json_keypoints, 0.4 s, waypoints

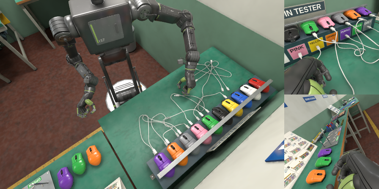R 407 -259 106, 92 16 -35, 17 -99 -1, 10, tips 17 29 107, 18 65 108, 6 43 74, -10 40 66, -22 39 59. L 440 319 70, 2 -49 -87, -100 -5 1, 10, tips 18 -29 107, 17 -65 108, 6 -43 74, -10 -40 66, -21 -39 59. Base. Camera 790 -31 855, -47 13 -87, 35 94 -5
{"right": {"points": [296.8, -278.3, 147.6, 404.9, -244.0, 105.7, 410.0, -273.5, 105.4], "thumb": [17.5, 29.1, 106.6], "index": [17.6, 64.8, 107.7], "middle": [5.8, 43.2, 73.7], "ring": [-10.0, 39.8, 66.4], "little": [-21.5, 38.7, 59.5]}, "left": {"points": [437.3, 377.9, 174.8, 424.5, 318.0, 70.6, 454.7, 319.6, 70.3], "thumb": [17.7, -29.2, 106.6], "index": [17.5, -65.2, 107.7], "middle": [6.1, -43.5, 74.3], "ring": [-9.6, -40.1, 66.0], "little": [-21.4, -39.3, 59.5]}, "base": [0.0, 0.0, 0.000]}

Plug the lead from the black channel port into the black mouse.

{"right": {"points": [296.8, -278.6, 147.5, 404.9, -244.2, 105.6, 410.1, -274.0, 105.4], "thumb": [17.4, 28.5, 106.0], "index": [17.6, 64.4, 107.6], "middle": [5.7, 43.3, 73.9], "ring": [-10.0, 39.8, 66.5], "little": [-21.3, 38.8, 59.4]}, "left": {"points": [451.3, 391.7, 149.4, 417.8, 339.9, 45.4, 446.5, 330.3, 45.3], "index": [17.3, -65.7, 107.3], "middle": [6.1, -43.5, 73.8], "ring": [-9.7, -40.0, 65.5], "little": [-21.6, -38.6, 59.6]}, "base": [0.0, 0.2, 0.000]}
